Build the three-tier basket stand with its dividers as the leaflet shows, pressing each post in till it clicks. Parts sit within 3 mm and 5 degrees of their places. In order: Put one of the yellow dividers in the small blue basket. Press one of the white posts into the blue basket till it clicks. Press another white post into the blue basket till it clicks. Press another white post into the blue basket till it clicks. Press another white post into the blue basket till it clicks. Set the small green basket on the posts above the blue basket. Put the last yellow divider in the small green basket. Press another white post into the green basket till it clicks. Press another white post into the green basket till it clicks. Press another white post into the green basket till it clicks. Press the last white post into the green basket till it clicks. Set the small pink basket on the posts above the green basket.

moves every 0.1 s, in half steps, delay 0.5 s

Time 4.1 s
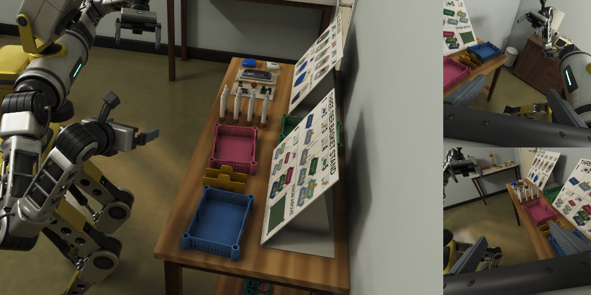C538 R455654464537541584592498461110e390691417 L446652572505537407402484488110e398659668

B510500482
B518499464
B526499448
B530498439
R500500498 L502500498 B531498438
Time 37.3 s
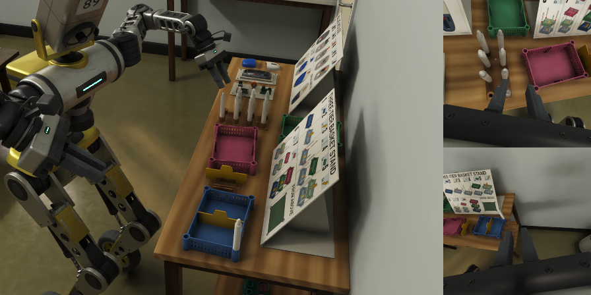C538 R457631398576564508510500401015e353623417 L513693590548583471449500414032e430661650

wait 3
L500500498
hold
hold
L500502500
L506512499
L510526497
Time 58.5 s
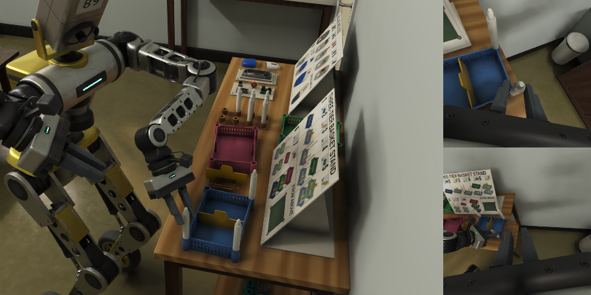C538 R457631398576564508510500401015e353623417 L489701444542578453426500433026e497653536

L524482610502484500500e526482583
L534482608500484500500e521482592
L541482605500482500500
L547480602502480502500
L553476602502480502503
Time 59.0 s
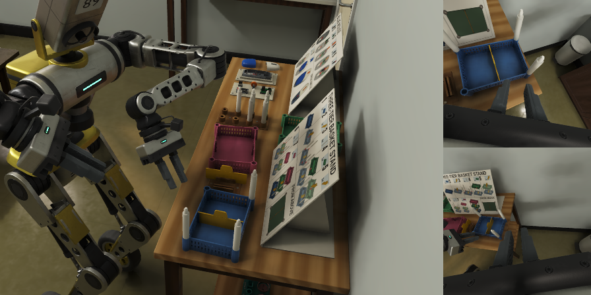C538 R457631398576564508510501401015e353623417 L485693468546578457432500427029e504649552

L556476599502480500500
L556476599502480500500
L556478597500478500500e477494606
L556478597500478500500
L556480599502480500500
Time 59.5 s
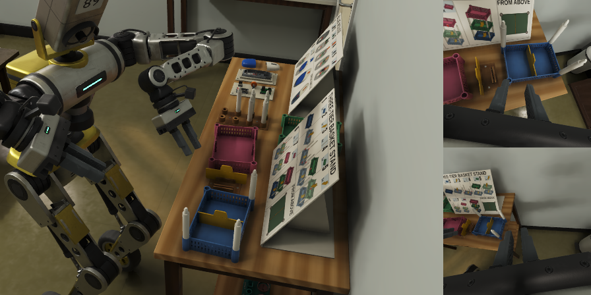C538 R457631398576564508510501401015e353623417 L495687496552578465445500417029e508646578

L555484601502480500500
L553488602500480500500
L549492602500480500500
L545498605500480500500
L539504608500482500500
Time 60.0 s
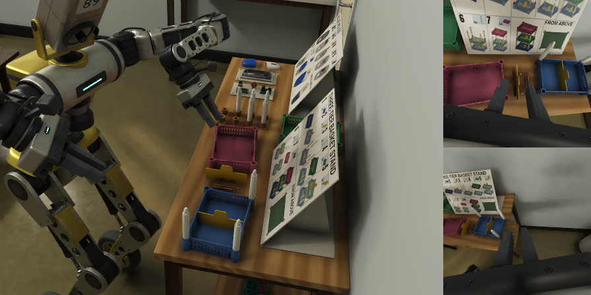C538 R457631398576564508510500401015e353623417 L510681523558578475461500408032e501646607

L534510608502482500500
L529516607502482500500
L523524608500484500500
L517530609500486500500
Re498500500 L509538608500488500500e403520544
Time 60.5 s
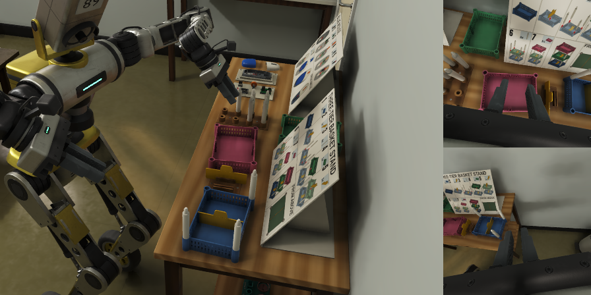C538 R457631398576564508510501401015e353623417 L523679550561578486478499402032e484652631

L502542603500488500500e404520534
L497544593e408516523
L493544582e414510518
L494536559e439506509
L495528537
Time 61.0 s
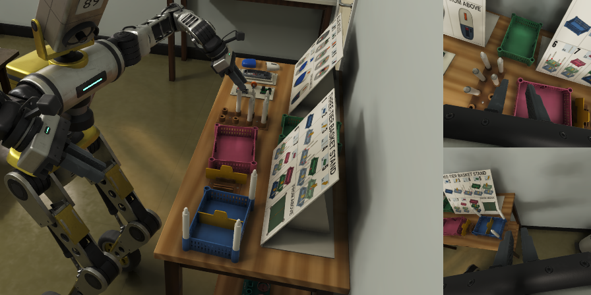C538 R457631398576564508510500401015e353623417 L530685580562578495492500400032e459657646

L498514516
hold
hold
L506514497
L510528499
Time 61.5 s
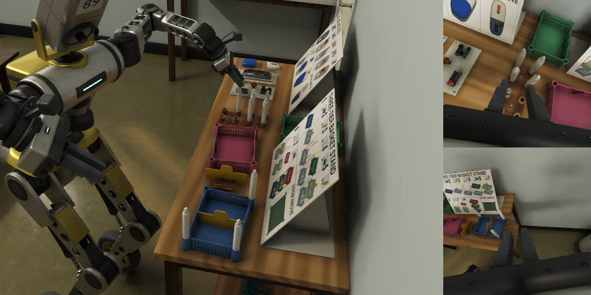C538 R457631398576564508510500401015e353623417 L529696600563578497496500400032e440660650

L514542498502498500500
L514548498
L510550499
L506546501
L502540502
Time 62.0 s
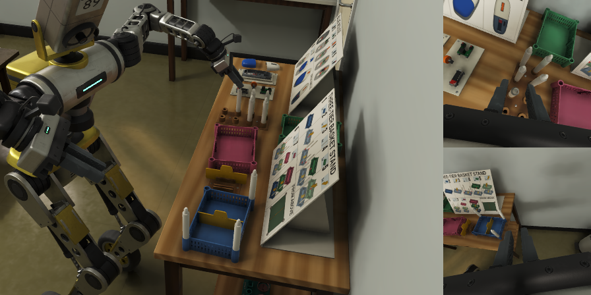C538 R457631398576564508510500401015e353623417 L530699602563578498496500400032e441659650

L502530500
L500516498
hold
hold
L500500500500500500468
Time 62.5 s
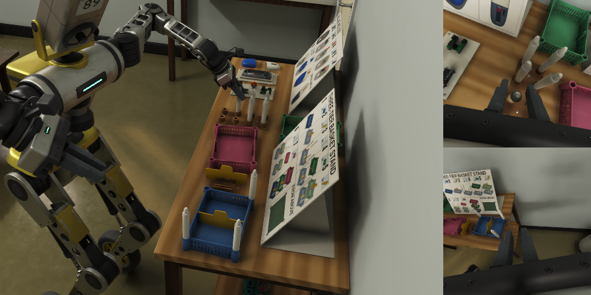C538 R457631398576564508510500401015e353623417 L532711601563578499497501400032e444658650

hold
hold
hold
hold
hold
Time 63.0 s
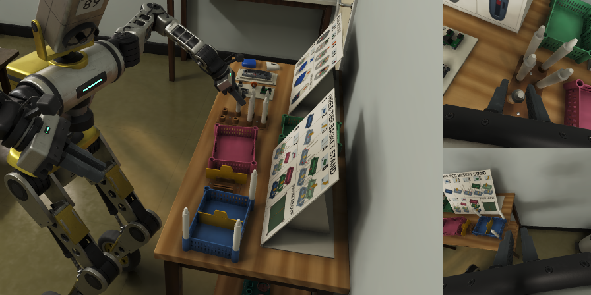C538 R457631398576564508510500401015e353623417 L532714601563578499497501400032e445658649

L500482500e492510501
L500464500e492506501
L500452498e494504501
L499452490e504500499
L495450466500502500500e516500500
L490454441500506500500
L488456417500508500500
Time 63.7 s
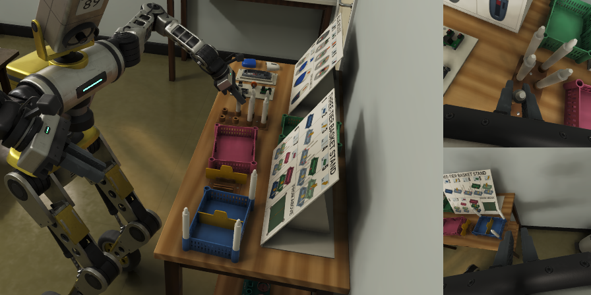C538 R457631398576564508510500401015e353623417 L532712601563578499497500400016e444659650

L488462403500512500500
L489466394500516500500
L489470393500516500500
L489476391500516500500
L489482391500518500500
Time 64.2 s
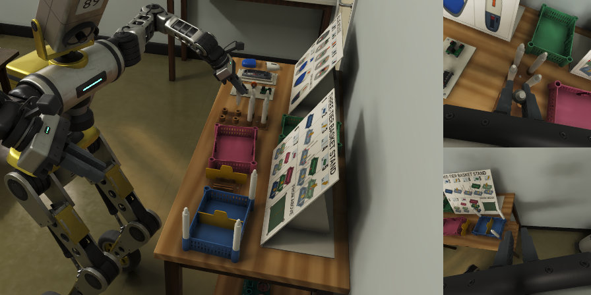C538 R457631398576564508510500401015e353623417 L531699592563578497495501400016e451658648

L487488391500520500500
L482494389498520500500e581480432
L478500390498518500500e578476422
L476504390500518500500e573480419
L472512391500520500500e566490410
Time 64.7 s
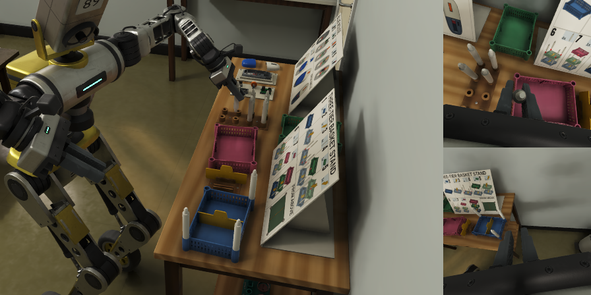C538 R457631398576564508510500401015e353623417 L528691564562578489481501402016e476655637

L471514393500520500500e558494407
L469516393498518500500e549494406
L469518393498516500500
L467518396500516500500
L465520398500514500500
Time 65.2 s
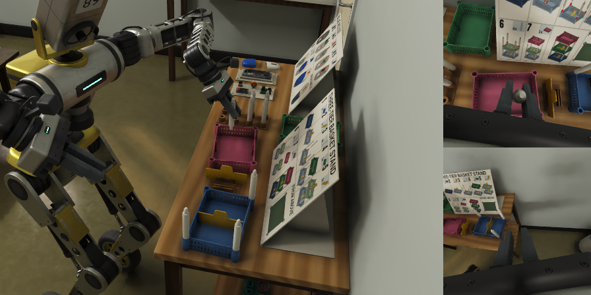C538 R457631398576564508510500401015e353623417 L522690534559578478464501407016e496650616

L466520400498512500500
L469520407498508500500
L475516425500504500500e503502419
L482516446
L490522471
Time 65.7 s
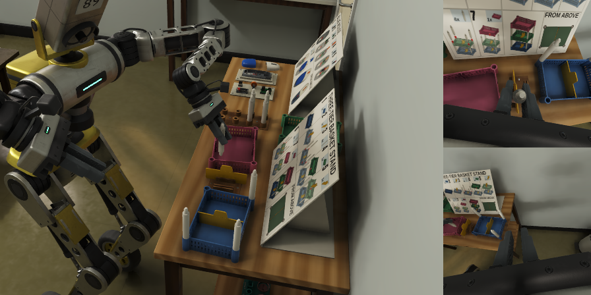C538 R457631398576564508510500401015e353623417 L514695506554578469450501413016e507651588

L497528492
L500518500
L500506502
hold
hold
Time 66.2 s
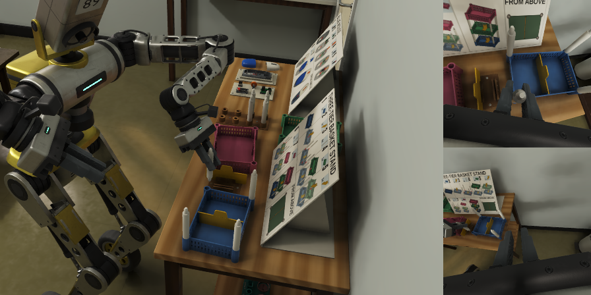C538 R457631398576564508510500401015e353623417 L507700486553578467446501416016e508653569

hold
L498504502
L496506503498502500500
L496508503
L498510500
L500512498
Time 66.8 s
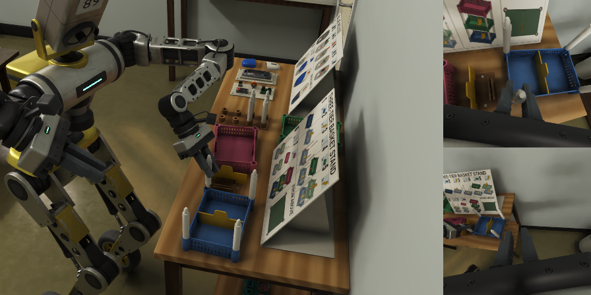C538 R457631398576564508510500401015e353623417 L507703486553578466446501416016e508654569

L500512498
L500512500
L500512500
L500512500
L500510500
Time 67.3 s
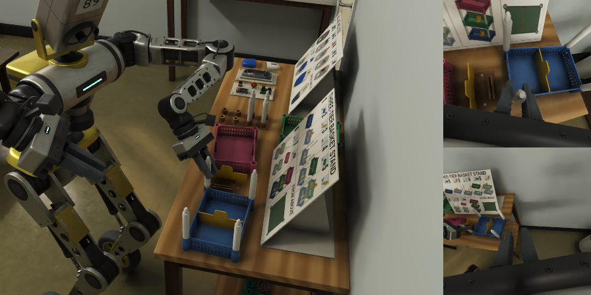C538 R457631398576564508510500401015e353623417 L506706486552578465445500416016e508656570

L500512502
L500518502
L500522502
L500528500
L502502500500500500500
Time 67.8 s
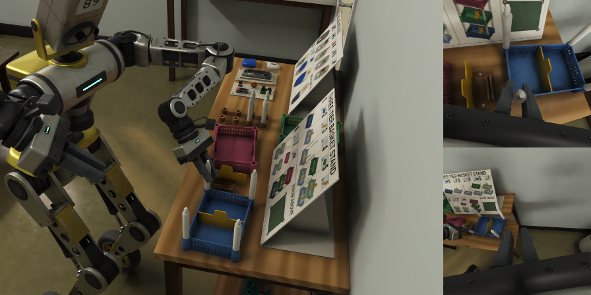C538 R457631398576564508510500401015e353623417 L506708486553578465445500416016e508657570

hold
hold
hold
hold
hold
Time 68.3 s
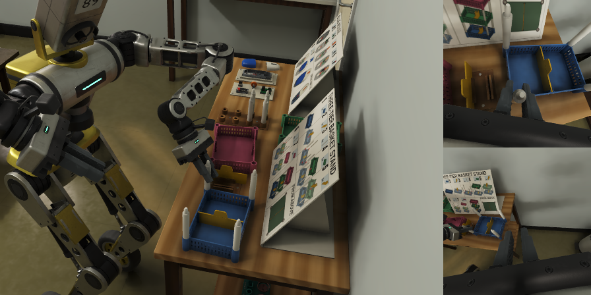C538 R457631398576564508510500401015e353623417 L506708486553577465445500416016e508658570

L498502502502500502510
hold
L500500500
hold
hold
hold
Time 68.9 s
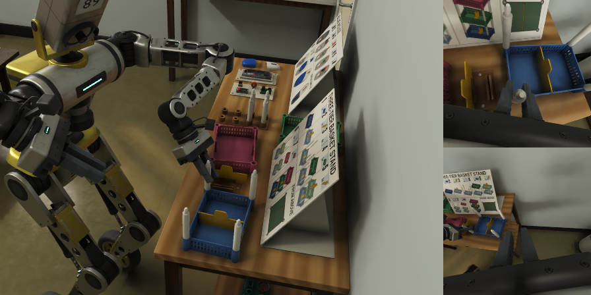C538 R457631398576564508510500401015e353623417 L506708486553577465445500416016e508658570

L498498500
L493488505
L484476512
L472462518
L467452525
L465450535500498500500
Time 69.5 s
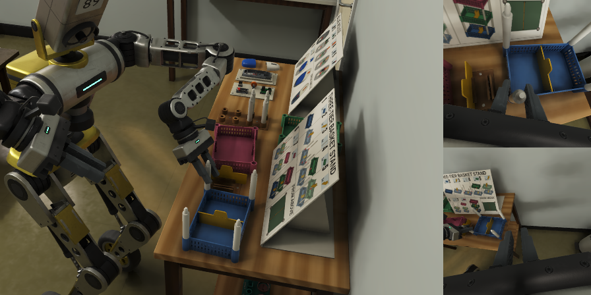C538 R457631398576564508510500401015e353623417 L506708486552578465445500416026e508658570

L468454547500496500500
L486470557500494502500
L509486565502494502500e499488565
L537498574502494502500e493494590
L556506581500492502500e483504611
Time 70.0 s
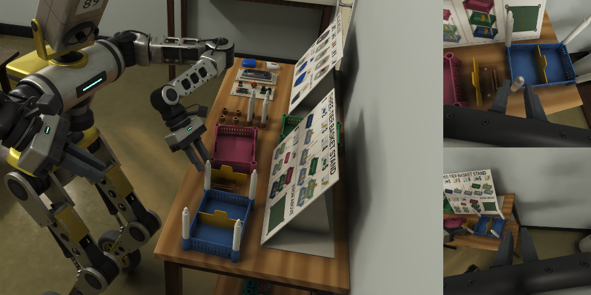C538 R457631398576564508510500401015e353623417 L499698492553578465445500416026e508653572

L568510581501490504500
L576510578503490504500
L579512576502488502500
L579512576502488502500
L579512574500488502500
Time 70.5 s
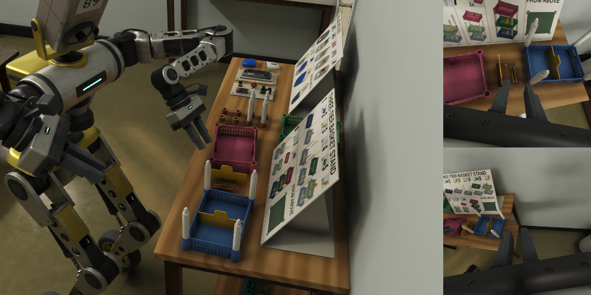C538 R457631398576564508510501401015e353623417 L504694510554578469450499413026e506651592

L581512573500488502500
L581512573503488504500e464500547
L579512574503488504500e468498543
L579512574500488502500e471502534
L579514576500488502500e477504525
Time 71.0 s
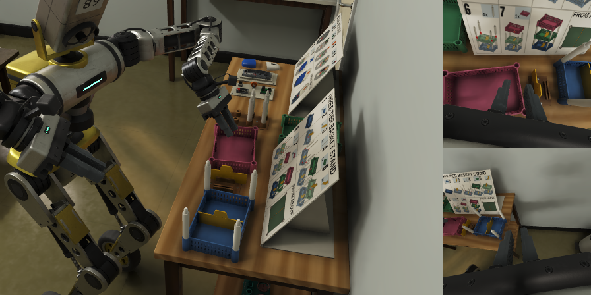C538 R457631398576564508510500401015e353623417 L524697530554580475459499409026e497654616

L581512573502488502500
L579512574502488502500
L577512576500490502500
L577512576500490502500
L577514576500492502500
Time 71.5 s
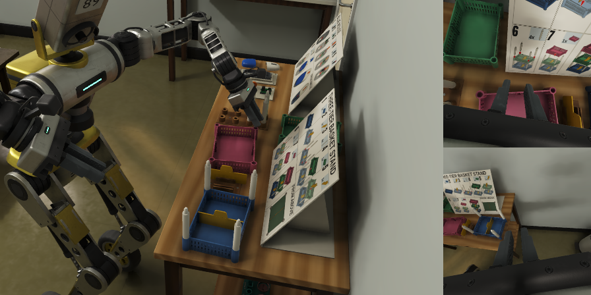C538 R457631398576564508510500401015e353623417 L546701550554582482470499405026e488655627

L575514574500492500500
L571512571502494500500
L564512564
L549512548
L531512532
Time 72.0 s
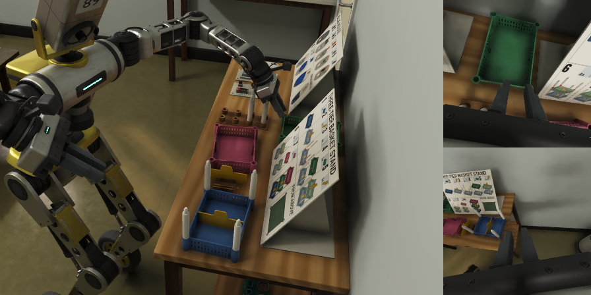C538 R457631398576564508510500401015e353623417 L567704570553584488478499402026e487656628

L514508516
L507504505
hold
hold
L504512499
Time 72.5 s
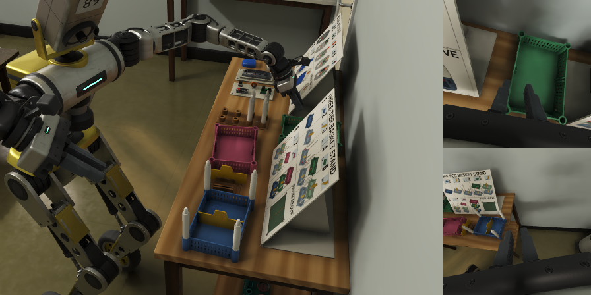C538 R457631398576564508510500401015e353623417 L582708585553584490481500402026e489657626

L510528497e511498490
L516544496
L518550495
L512554498
L506550497
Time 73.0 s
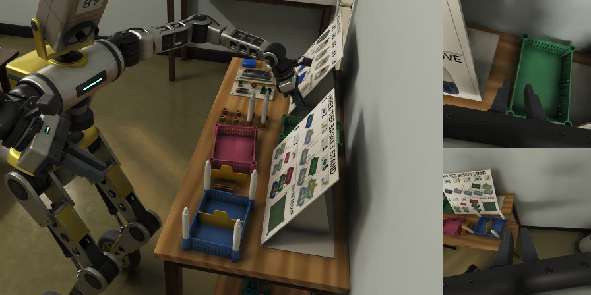C538 R457631398576564508510500401015e353623417 L583709586554584490481500402026e490658625

L502542500
L502532500
L502516500
L500506500
hold
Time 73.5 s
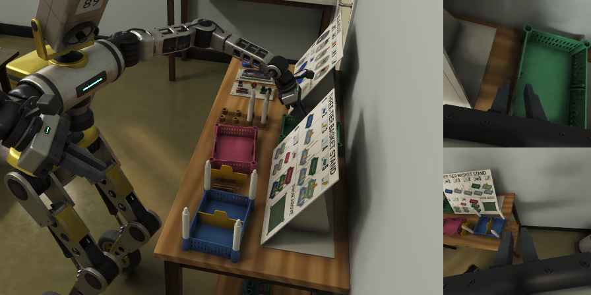C538 R457631398576564508510500401015e353623417 L587722585554584490481500402026e493660621

L500500500500500500474
hold
hold
hold
hold
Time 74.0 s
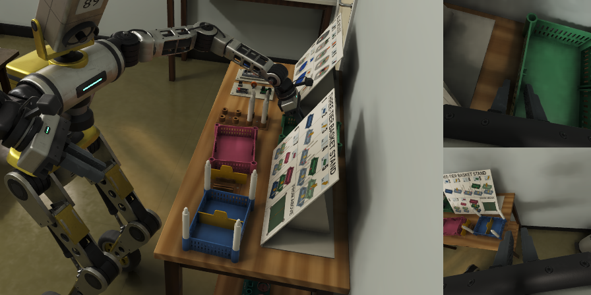C538 R457631398576564508510500401015e353623417 L587727585554584490481500402026e494662620

hold
L500482500
L500462500
L500444500
L500440500
L500436500
L498434500
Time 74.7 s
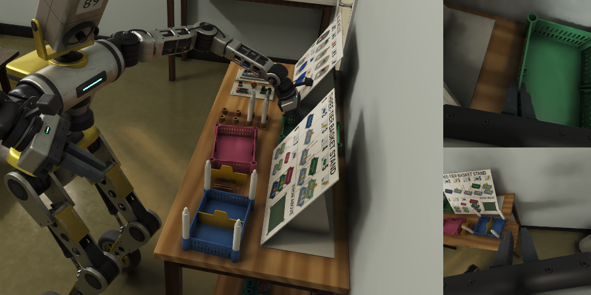C538 R457631398576564508510500401015e353623417 L587726585554584490481500402003e494662620

L495430505
L488426512
L471422526498508500500
L455420539498518498500
L439422541498524500500
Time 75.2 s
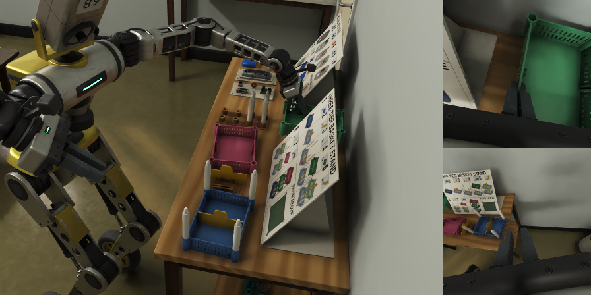C538 R457631398576564508510500401015e353623417 L587710585554584490481500402003e492657622

L428428534500526500500
L426436517500528500500
L425444497500528500500
L431456467498528500500
L439468442498528500500
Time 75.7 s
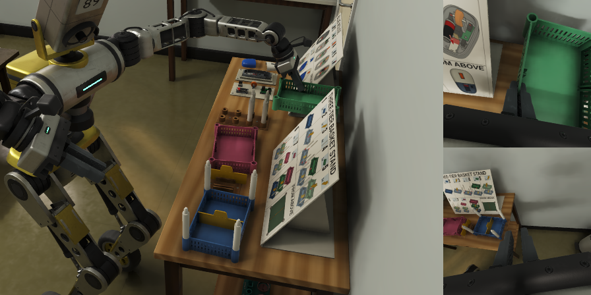C538 R457631398576564508510500401015e353623417 L577689592552584484470500404003e484654631

L450478418500532502500
L458486403500534502500
L467494398500536500500
L474498399498536500500
L478500400498536500500e536486469
